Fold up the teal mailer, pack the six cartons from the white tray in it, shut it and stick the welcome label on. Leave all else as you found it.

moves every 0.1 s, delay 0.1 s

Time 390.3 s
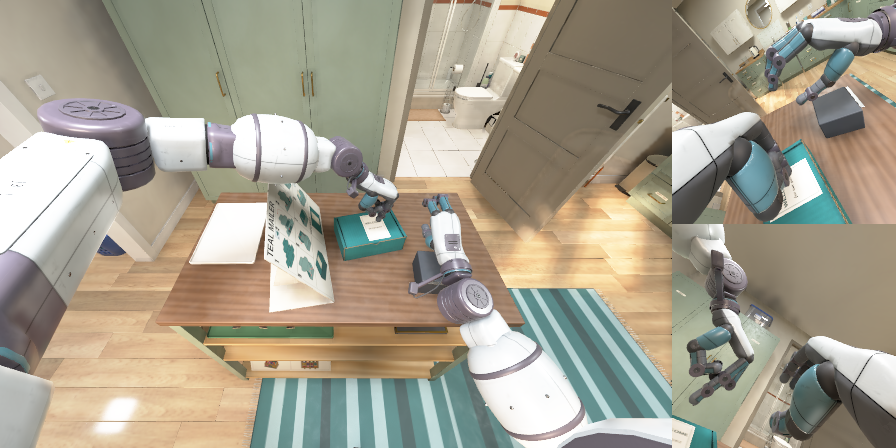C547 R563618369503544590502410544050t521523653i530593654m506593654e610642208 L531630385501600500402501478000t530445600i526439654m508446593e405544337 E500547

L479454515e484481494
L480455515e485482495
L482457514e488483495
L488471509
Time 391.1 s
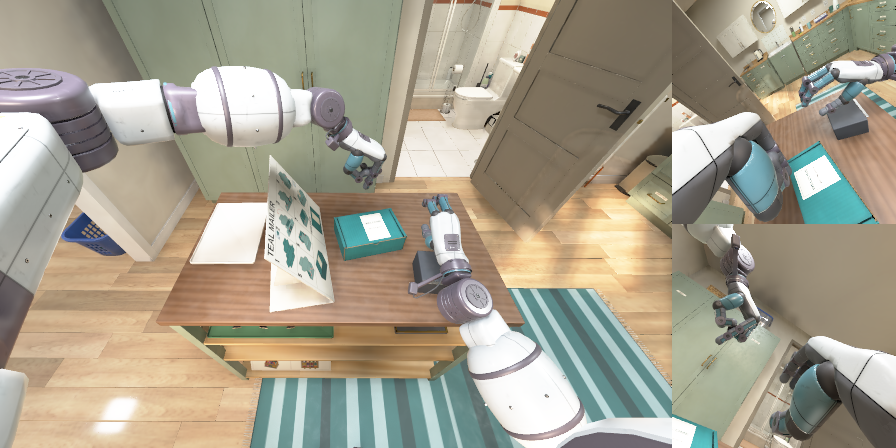C547 R563618369504544590502410544050t521523653i530593654m506593654e609642208 L521609392501600500402501479000t530446600i526440654m508446593e397535334 E500547

hold
Lt500499503i500497501m500500501
Lt498502520i498480504m499499513
Lt495522546i497457505m498487538
Lt492556549i502444500m498452555
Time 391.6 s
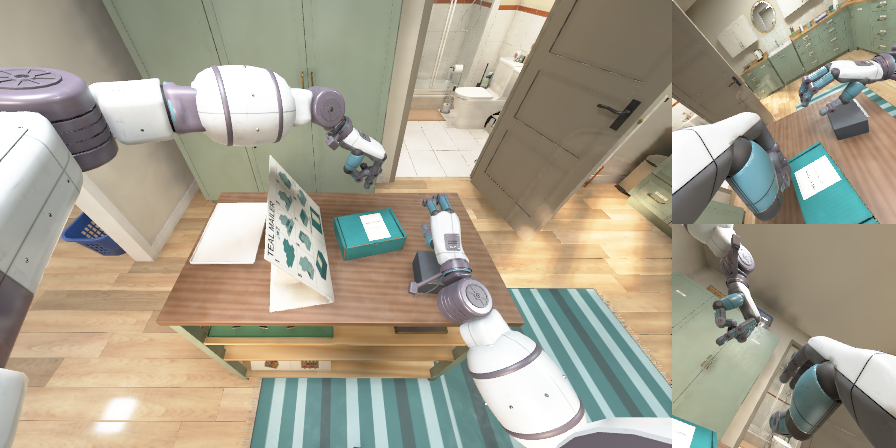C547 R563618369504544590502410544050t521523653i530593654m506593654e610642208 L521609392501600500402501479000t529446612i525430656m508446601e398535334 E500547

Lt494561532i504448496m498428546
Lt497545509i506469495m499438522
Lt499522498i504484496
Lm500489499
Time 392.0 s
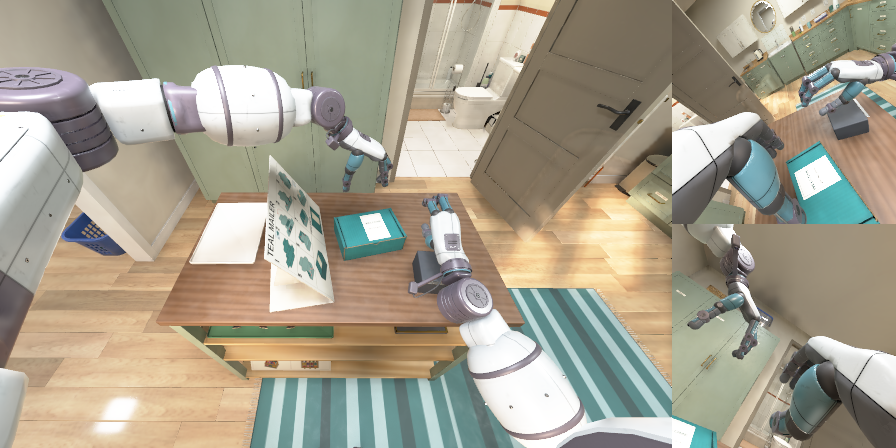C547 R563618369504544590502410544050t521523653i530593654m506593654e610642208 L521609392501600500402501479106t522505654i528376655m506381655e398535334 E500547

hold
hold
Li500497499
hold
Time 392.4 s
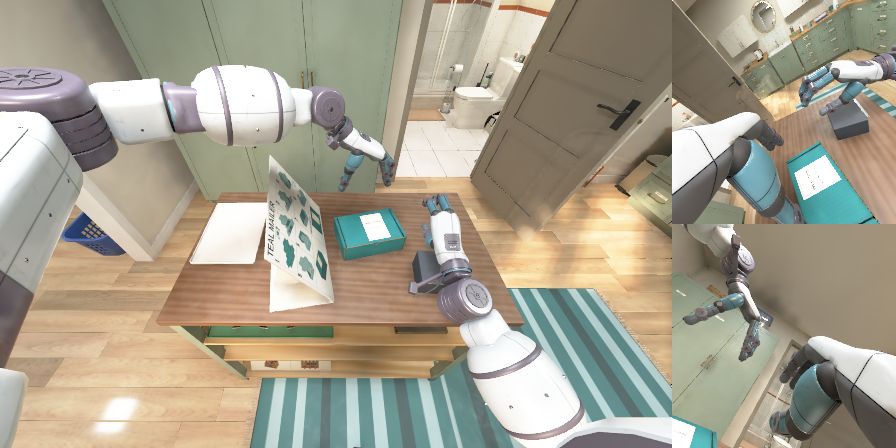C547 R563618369504544590502410544050t521523653i530593654m506593654e610642208 L521609392501600500402501479119t522513652i530373654m505370654e398535334 E500547

hold
hold
hold
hold
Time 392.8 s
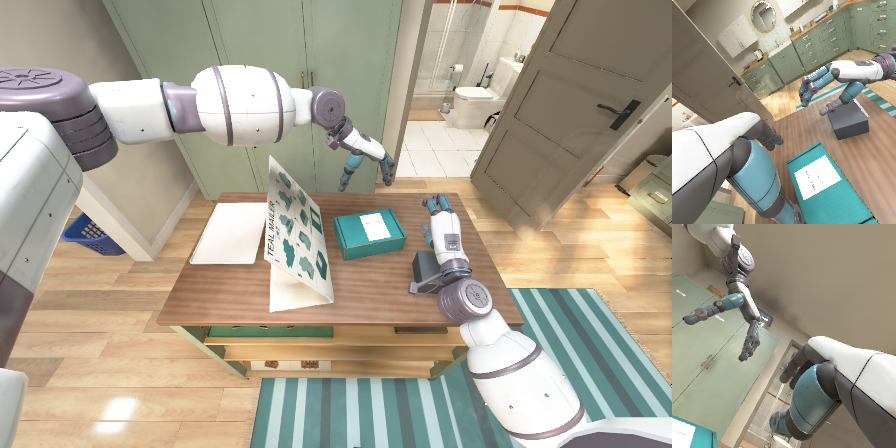C547 R563618369504544590502410544050t521523653i530593654m506593654e610642208 L521609392501600500402501479119t522513652i530371654m505370654e398535334 E500547

hold
hold
hold
hold
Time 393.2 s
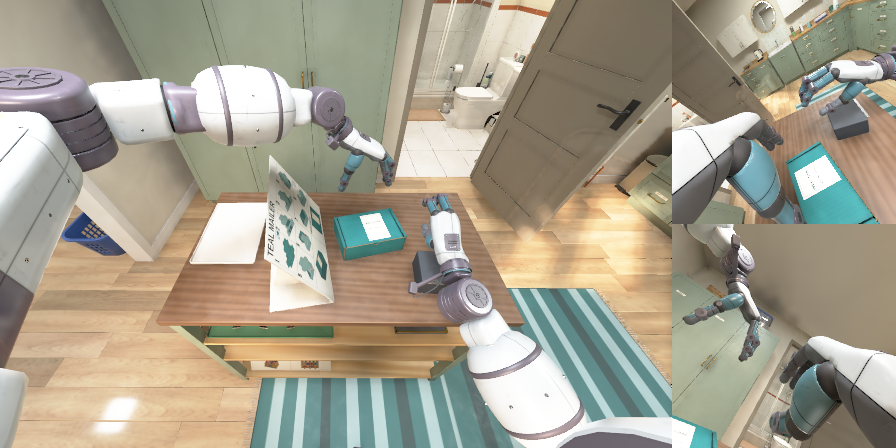C547 R563618369504544590502410544050t521523653i530593654m506593654e610643208 L521609392501600500402501479119t522513652i530371654m505370654e398535334 E500547

hold
hold
hold
hold
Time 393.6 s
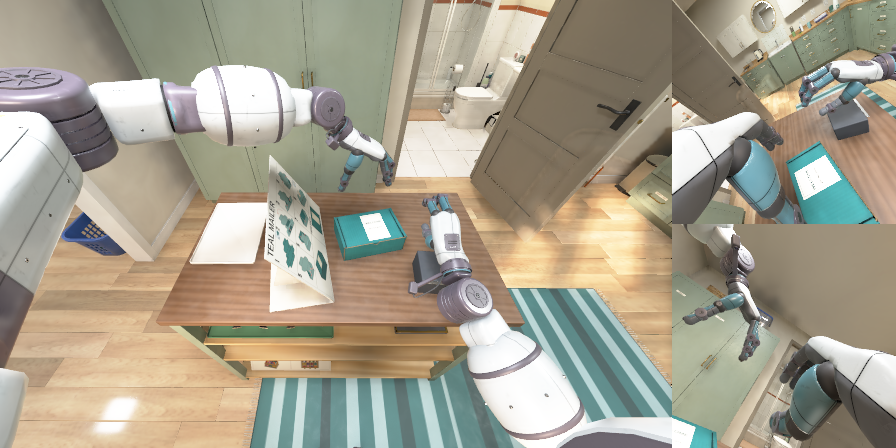C547 R563618369504544590502410544050t521523653i530593654m506593654e610643208 L521609392501600500402501479119t522513652i530371654m505370654e398535334 E500547

done
